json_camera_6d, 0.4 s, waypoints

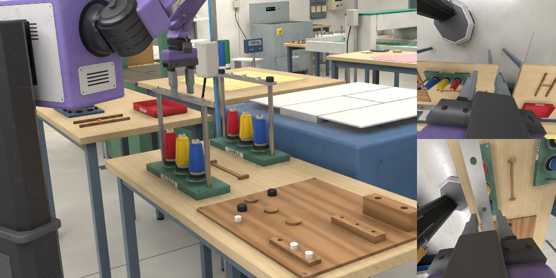R -78 -143 1613, 6 97 25, 87 -17 46, 42. L -462 -243 1755, 6 97 24, -36 -21 91, 41. Base. Camera 534, -6 -97 -25
{"right": {"position": [-0.078, -0.143, 1.613], "rotation": [-0.484, -0.189, 0.854, 0.873, -0.171, 0.457], "gripper": 0.042}, "left": {"position": [-0.462, -0.243, 1.755], "rotation": [-0.932, 0.145, -0.332, -0.356, -0.207, 0.911], "gripper": 0.041}, "base": [0.000, 0.000, 0.000]}

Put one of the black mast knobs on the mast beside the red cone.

{"right": {"position": [0.002, -0.154, 1.599], "rotation": [-0.564, -0.172, 0.807, 0.823, -0.188, 0.535], "gripper": 0.042}, "left": {"position": [-0.461, -0.244, 1.755], "rotation": [-0.930, 0.150, -0.335, -0.361, -0.211, 0.909], "gripper": 0.041}, "base": [0.000, 0.000, -0.001]}
